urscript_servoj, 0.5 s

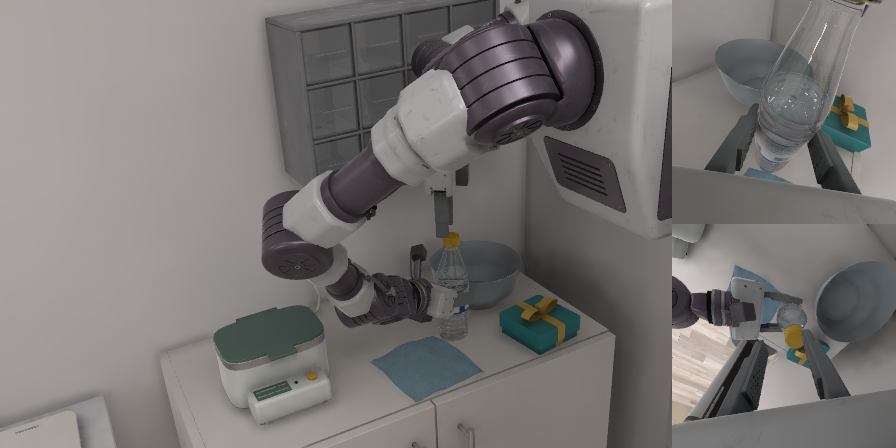R joints 92 -1 -110 85 -69 4 126, 485 35 1038, 0 0 -100, 77 -64 0, 44. L joints 49 32 -115 77 22 11 58, 495 9 890, 37 -84 -40, -91 -41 0, 56. Torso joints 914. Camera -528 642 1607, 85 -33 -42, -40 -91 -10
servoj([1.6098, -0.0234, -1.9285, 1.4794, -1.2129, 0.0653, 2.2012]) # right
rq_move(146) # right
servoj([0.8524, 0.5545, -2.0063, 1.3439, 0.3908, 0.1897, 1.0061]) # left
rq_move(117) # left
set_torso([0.914])

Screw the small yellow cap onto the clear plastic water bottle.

servoj([1.6579, -0.1304, -1.8953, 1.4656, -1.2425, 0.1176, 2.2946]) # right
servoj([0.8705, 0.5680, -1.9521, 1.3366, 0.3846, 0.1116, 1.0748]) # left
rq_move(127) # left
set_torso([0.916])
